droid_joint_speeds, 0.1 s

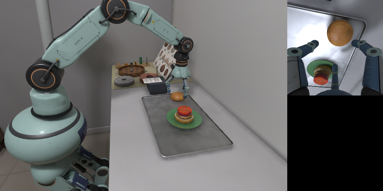R joints -7 40 76 -1 56 28, 578 75 920, 0 0 -100, 94 -34 0, 95, tips 0 -56 147, 49 28 147, -48 27 147. Torso joints 265. Base. Camera 270 -672 1325, 13 87 -47, 99 -16 -4

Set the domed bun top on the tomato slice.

[-0.18, 0.21, -0.28, -0.09, 0.12, 0.46, 0.33, 0.000, 0.000, 0.000, 0.000, 0.000, 0.000, 0.000, 0.000, 0.000, 0.000, 0.000, 0.000, 0.00]
